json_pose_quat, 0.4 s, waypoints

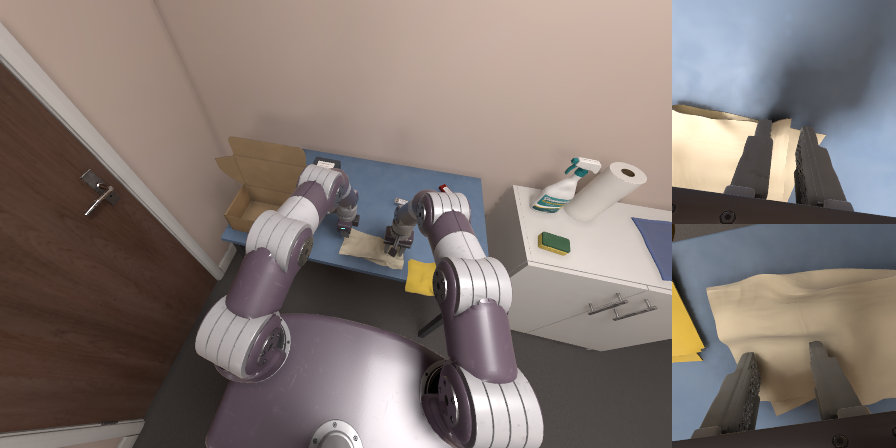R 522 -82 814, -1 -1 -100, 0 100 -1, 44. L 553 110 831, 9 -1 -100, 100 0 9, 23. Base. Camera 13 17 1678, 55 14 -82, 24 -97 0
{"right": {"position": [0.522, -0.082, 0.814], "rotation": [0.003, 0.002, -1.000, 0.003], "gripper": 0.044}, "left": {"position": [0.553, 0.110, 0.831], "rotation": [0.036, 0.706, 0.706, 0.025], "gripper": 0.023}, "base": [0.000, 0.000, 0.000]}

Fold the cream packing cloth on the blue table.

{"right": {"position": [0.521, -0.082, 0.813]}, "left": {"position": [0.552, 0.128, 0.817], "rotation": [0.001, 0.707, 0.707, 0.002], "gripper": 0.000}}
